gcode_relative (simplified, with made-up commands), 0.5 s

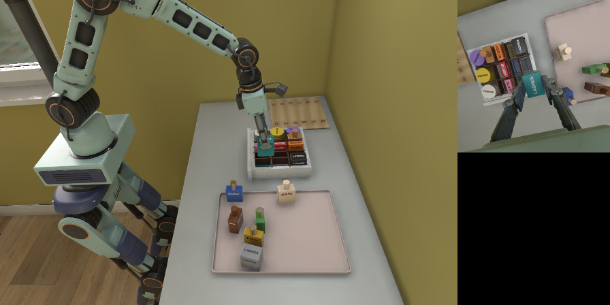R 571 26 995, 17 0 -98, 1 -100 0, 39. Base. Camera 548 -723 1589, -10 75 -65, 99 4 -10

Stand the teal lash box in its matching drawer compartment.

G91 G1 X-9.0 Y20.6 Z-0.5 A0.3 B-0.4 C-0.5 S36.6
